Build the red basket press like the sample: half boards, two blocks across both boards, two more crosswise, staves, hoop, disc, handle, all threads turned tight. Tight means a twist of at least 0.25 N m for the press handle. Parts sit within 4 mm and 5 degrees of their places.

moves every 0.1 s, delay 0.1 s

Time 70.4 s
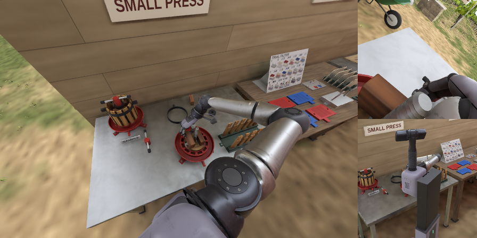C553 R508640330504599484406498466023t513521604i520556605m506556605r492536548e578573301 E460552

hold
Rt503517495r500501499
R499500500
R500502501498501499500
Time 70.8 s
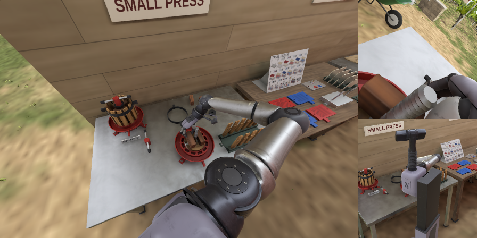C553 R509640331505599484406499466023t513521604i521556605m506556605r492536547e578573301 E460552

R501503502497501498500
R502504503495501498500
R501505503496501498500
R500506501
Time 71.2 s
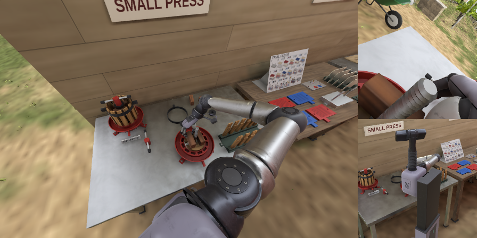C553 R510641331506598481406499466023t514521604i521556606m506556605r492536547e577573302 E460552

R500506500
R499505500
hold
R499500499
